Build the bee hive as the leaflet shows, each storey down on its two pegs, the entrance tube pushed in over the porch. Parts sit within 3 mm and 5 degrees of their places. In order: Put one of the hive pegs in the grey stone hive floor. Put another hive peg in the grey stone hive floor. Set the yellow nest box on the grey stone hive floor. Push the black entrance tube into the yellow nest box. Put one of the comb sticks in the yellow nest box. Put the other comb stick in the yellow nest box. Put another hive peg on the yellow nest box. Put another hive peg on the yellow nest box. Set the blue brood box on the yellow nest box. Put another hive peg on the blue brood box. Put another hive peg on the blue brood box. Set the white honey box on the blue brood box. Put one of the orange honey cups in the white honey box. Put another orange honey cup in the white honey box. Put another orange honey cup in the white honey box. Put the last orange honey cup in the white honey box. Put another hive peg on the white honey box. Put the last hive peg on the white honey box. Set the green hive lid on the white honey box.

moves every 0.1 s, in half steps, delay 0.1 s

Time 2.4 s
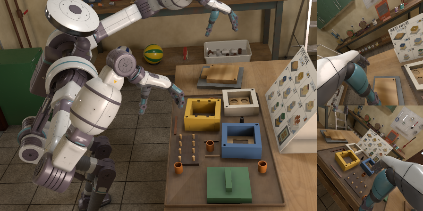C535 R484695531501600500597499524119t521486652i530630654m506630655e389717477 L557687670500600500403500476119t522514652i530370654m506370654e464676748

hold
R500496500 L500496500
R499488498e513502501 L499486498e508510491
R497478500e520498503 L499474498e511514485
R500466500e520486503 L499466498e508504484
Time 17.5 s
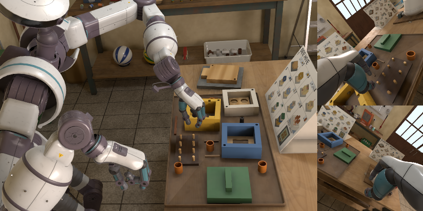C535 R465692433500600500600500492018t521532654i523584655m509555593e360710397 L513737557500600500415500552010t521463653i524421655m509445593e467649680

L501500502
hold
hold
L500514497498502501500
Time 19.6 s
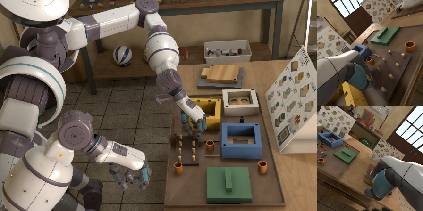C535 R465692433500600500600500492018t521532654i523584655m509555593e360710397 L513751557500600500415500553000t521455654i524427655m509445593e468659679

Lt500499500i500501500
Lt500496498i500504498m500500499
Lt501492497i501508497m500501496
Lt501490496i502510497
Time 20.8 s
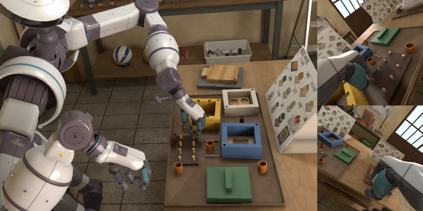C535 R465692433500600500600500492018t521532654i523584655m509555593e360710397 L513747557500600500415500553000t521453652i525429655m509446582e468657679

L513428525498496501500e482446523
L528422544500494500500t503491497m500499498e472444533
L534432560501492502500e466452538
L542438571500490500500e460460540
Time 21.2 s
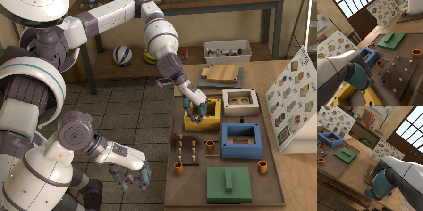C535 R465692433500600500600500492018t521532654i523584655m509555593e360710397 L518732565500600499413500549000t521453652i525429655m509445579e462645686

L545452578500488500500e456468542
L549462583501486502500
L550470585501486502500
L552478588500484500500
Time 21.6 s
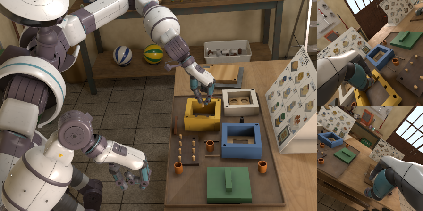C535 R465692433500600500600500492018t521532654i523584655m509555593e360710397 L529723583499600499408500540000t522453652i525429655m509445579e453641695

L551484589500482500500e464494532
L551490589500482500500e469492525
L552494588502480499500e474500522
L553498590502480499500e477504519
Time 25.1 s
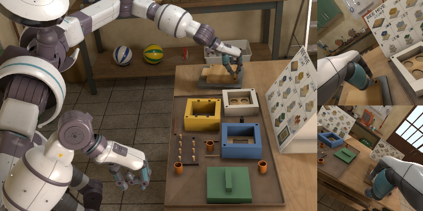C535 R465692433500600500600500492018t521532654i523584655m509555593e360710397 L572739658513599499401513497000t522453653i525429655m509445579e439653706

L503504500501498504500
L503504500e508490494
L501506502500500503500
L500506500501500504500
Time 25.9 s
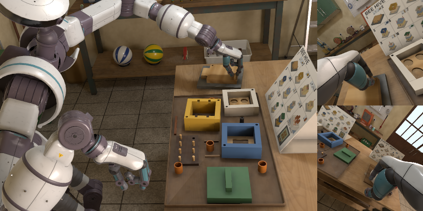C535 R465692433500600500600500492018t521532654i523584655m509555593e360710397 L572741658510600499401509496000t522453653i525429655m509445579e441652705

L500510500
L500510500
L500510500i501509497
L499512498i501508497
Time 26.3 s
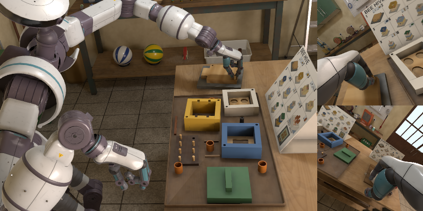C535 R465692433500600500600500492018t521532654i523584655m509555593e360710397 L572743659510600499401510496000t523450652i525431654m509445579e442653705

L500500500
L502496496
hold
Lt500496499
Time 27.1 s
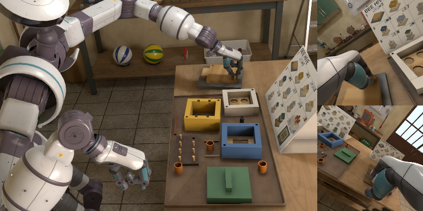C535 R465692433500600500600500492018t521532654i523584655m509555593e360710397 L572743660509600500401509495000t522448652i525433653m509445579e442653705

hold
Lt501495498
hold
L500500500
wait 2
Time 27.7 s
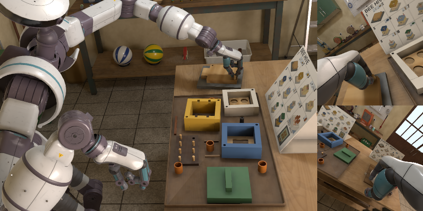C535 R465692433500600500600500492018t521532654i523584655m509555593e360710397 L572743660510600500401509496000t521448652i525433653m509445579e442654705

Lt501496498i501505498
Li501505499m500499500
Lt501498499i501502499m500500502
Lt500506501i499496501m500501506
Lt500512502i499490502m500500508
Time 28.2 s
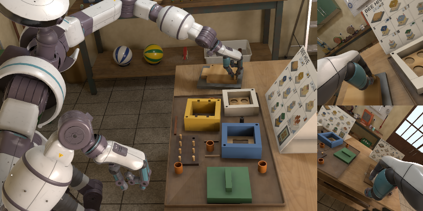C535 R465692433500600500600500492018t521532654i523584655m509555593e360710397 L572743660510600500401509496000t522449651i525432653m509444580e441654705

Lt499513502i498490502m500501511
Lt500509501
Lm500501505
Lm500500503
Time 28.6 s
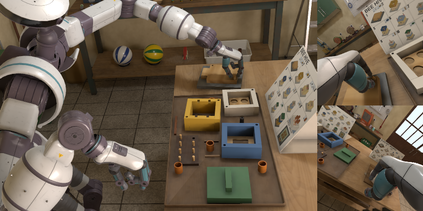C535 R465692433500600500600500492018t521532654i523584655m509555593e360710397 L572743659510600500401509496007t521462653i524422655m509446591e441654705

hold
L500486497t500499500
L498468491t500500501i500499500
L495454486500502500500t500502500i500497500
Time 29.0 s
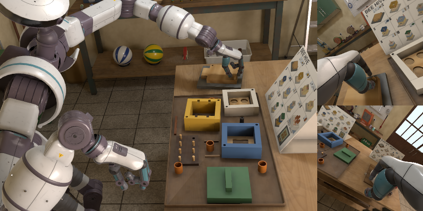C535 R465692433500600500600500492018t521532654i523584655m509555593e360710397 L572740659510600499401510496007t521462653i523422655m509446593e441652705

L487454482500504500500t500502500
L472462461500504500500e484478509
L455474439501506502500
L446482423500508503500
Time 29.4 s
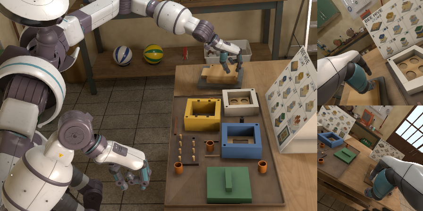C535 R465692433500600500600500492018t521532654i523584655m509555593e359710397 L566732650510600500400510499011t521464653i523419655m509446593e438649707

L440490415500510503500
L439492413501514502500e495492504
L439494413500516503500e500490500
L439496413501516504500e503494498
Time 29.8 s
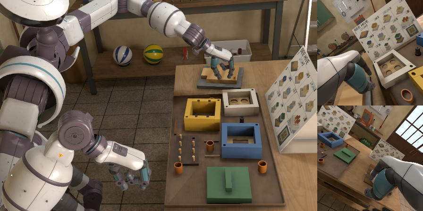C535 R465692433500600500600500492018t521532654i523584655m509555593e360710397 L553730632509600499401509509011t521464653i523419655m509446593e437648708

L439496413501518504500e506494495
L438498412501520504500e511494492
L436500413501522504500e515494489
L439498413501522504500e518494487
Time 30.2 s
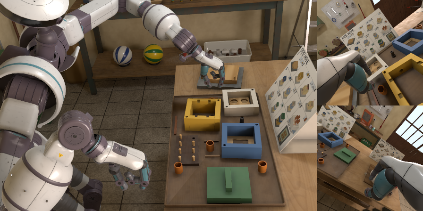C535 R465692433500600500600500492018t521532654i523584655m509555593e359710397 L539729612507600500403506523011t521464653i523419655m509446593e439647706

L439500413499522506500e523494483
L439500413499522506500e526494481
L439502413501522504500e529496479
L439500413500520503500e533496474
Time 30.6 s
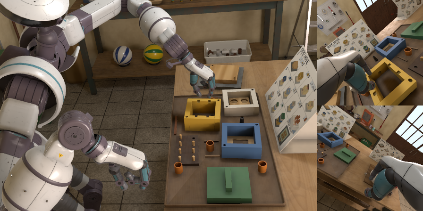C535 R465692433500600500600500492018t521532654i523584655m509555593e360710397 L525729594504600500408504539011t521464653i523419655m509446593e444646702

L438502412501518504500
L439504413501516504500
L439504413500514503500e543502461
L440508415500512503500e547504456
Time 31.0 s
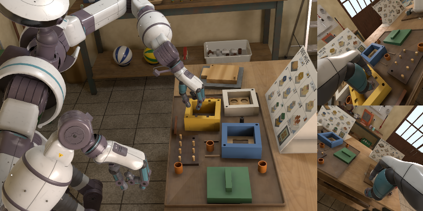C535 R465692433500600500600500492018t521532654i523584655m509555593e360710397 L511730575502600500413501550011t521464653i523419655m509446593e453646695

L440510415500510503500e551508451
L448520426501508502500e547518453
L460526442500506500500e538522460
L475532466498504501500e522524476
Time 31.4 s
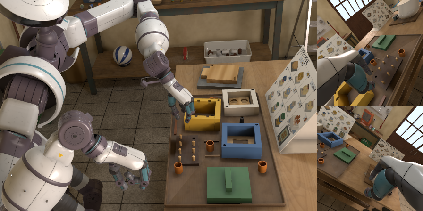C535 R465692433500600500600500492018t521532654i523584655m509555593e360710397 L500734558501600500416500555011t521464653i523419655m509446593e463649685

L491534487e510524490
L499524498
hold
hold
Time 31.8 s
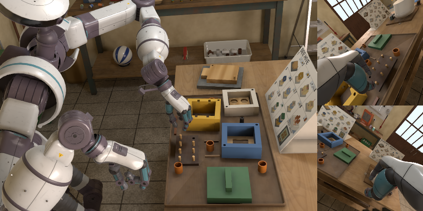C535 R465692433500600500600500492018t521532654i523584655m509555593e360710397 L499739557500600500417500556011t521464653i523419655m509446593e465653683

hold
hold
hold
L502520503
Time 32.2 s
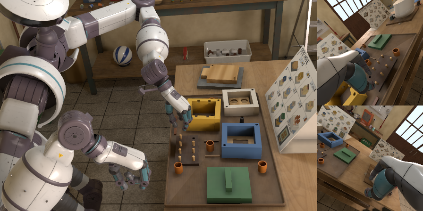C535 R465692433500600500600500492018t521532654i523584655m509555593e360710397 L499739557500600500417500556011t521464653i523419655m509446593e464653683

L502538503
L502548503
L503544500e504524495
L500536500
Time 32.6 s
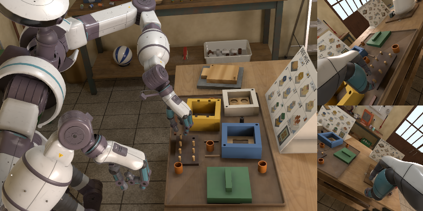C535 R465692433500600500600500492018t521532654i523584655m509555593e360710397 L499748557500600500417500556011t521464653i523419655m509446593e465659683

L500522500
L498512501
hold
L500500500
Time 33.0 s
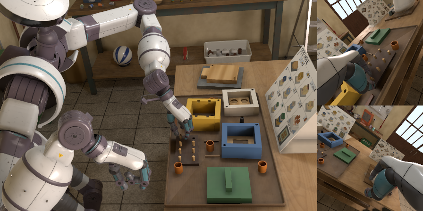C535 R465692433500600500600500492018t521532654i523584655m509555593e360710397 L499751557500600500417500556011t521464653i523419655m509446593e465661683

Lt500498500i500503500
Lt500494500i500506500
hold
Lt500495500i501506500
Lt500496500i501506500
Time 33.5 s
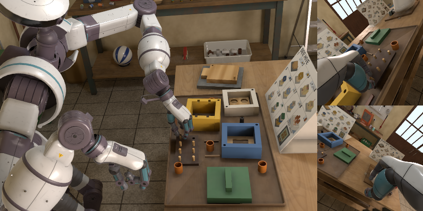C535 R465692433500600500600500492018t521532654i523584655m509555593e360710397 L499751557500600500417500556003t521459653i524424656m509446593e465661682

Lt500496500i501506500
Lt500496500i501507500
Lt500499499i500503499
Lt501495498i501507497m500500498
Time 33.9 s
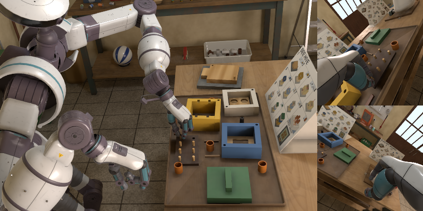C535 R465692433500600500600500492018t521532654i523584655m509555593e360710397 L499751557500600500417500556000t521456654i524429657m509446593e465661682

Lt501491497i502511495m500501496
Lt502488496i502510495
Lt502487496i502510496m500500496
Lt501488497m500500496
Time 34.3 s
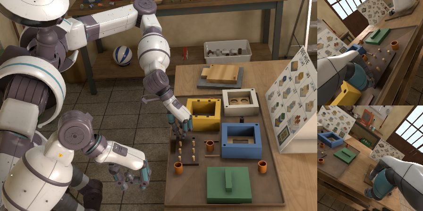C535 R465692433500600500600500492018t521532654i523584655m509555593e360710397 L499751557500600500417500556000t521456653i525431655m509447590e465661682

Lt501490497m500500496
Li501512496m500500496
L500498500
L500482500t502490497m500500496
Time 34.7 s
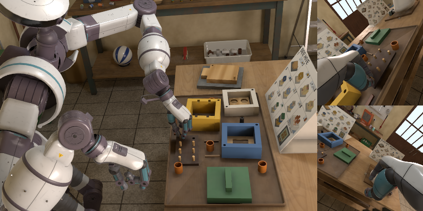C535 R465692433500600500600500492018t521532654i523584655m509555593e360710397 L499751557500600500417500556000t521455653i524430655m509446585e465661682

L499464506
L492448523500498500500m500500496e481462524
L486442545500496500500e464456542
L485442571500494500500e440458564
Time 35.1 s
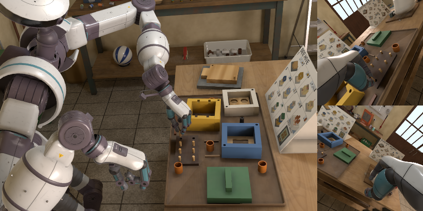C535 R465692433500600500600500492018t521532654i523584655m509555593e360710397 L498742561501600500416501555000t521455653i524431655m509446581e460653688

L489448590500494500500m500498499e421464575
L496454600501492502500e411470578
L501462603501490502500e408472570
L510468605501488502500e404480568
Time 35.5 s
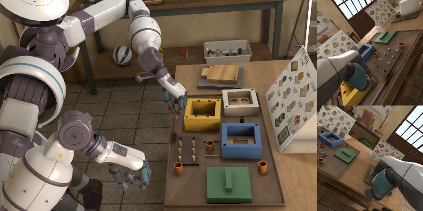C535 R465692433500600500600500492018t521532654i523584655m509555593e359710397 L496732580501600500413501550000t521455653i524431655m509444579e441647705

L512474605501488502500e403490561
L518476606501486502500e406494554
L521480606501484502500e412496545
L524482607501484502500e417502536
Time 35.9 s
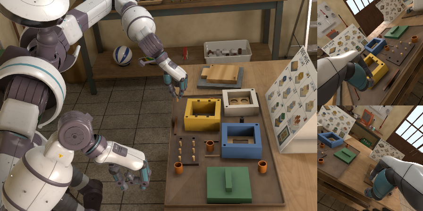C535 R465692433500600500600500492018t521532654i523584655m509555593e360710397 L500726604500600500409501541000t521455653i524431655m509444579e420646716

L528486606500482500500e424506528
L531490604502482499500
L532492605503482500500
L534494604501480502500
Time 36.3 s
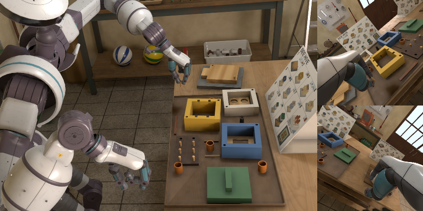C535 R465692433500600500600500492018t521532654i523584655m509555593e359710397 L506723627500600500404501529000t521455653i524431655m509444579e405647722

L538494603500480500500
L542498601502480499500
L545500601502482499500e479500505
L546502600502484499500e485496503
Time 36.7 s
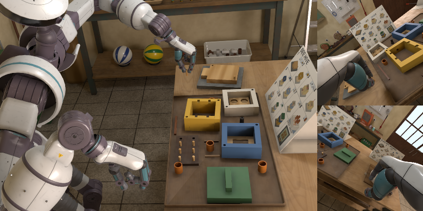C535 R465692433500600500600500492018t521532654i523584655m509555593e359710397 L514722649500600499401500514000t521455653i524431655m509444579e398649724

L549502598502484499500
L553506595502484499500
L554512594500486500500
L560514592502488499500
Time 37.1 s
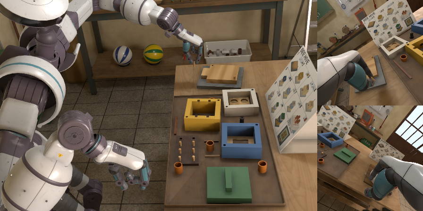C535 R465692433500600500600500492018t521532654i523584655m509555593e359710397 L526723671500600499400500503000t521455653i524431655m509444579e398649724

L563516590502490499500e530494493
L566522583502492499500e542494489
L570528575502492499500e549498486
L565538559502492499500t503489497e553502484
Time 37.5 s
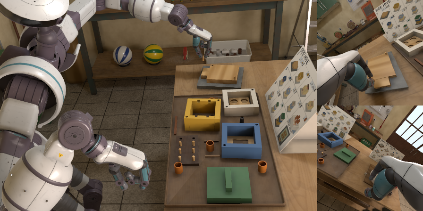C535 R465692433500600500600500492018t521532654i523584655m509555593e360710397 L540727690500600499400500496000t521455653i524431655m509444579e407648722

L555544541502494499500e551500482
L531542522e533504488
L512534506
L499522498
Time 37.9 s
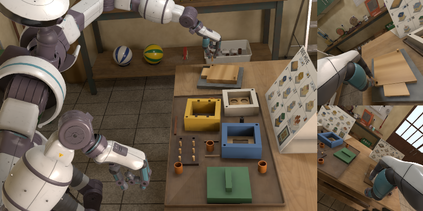C535 R466692433500600500600500492018t521532654i523584655m509555593e360710397 L549736698500600499400500492000t522455653i524430655m509444579e415649719

hold
hold
L502500499
hold
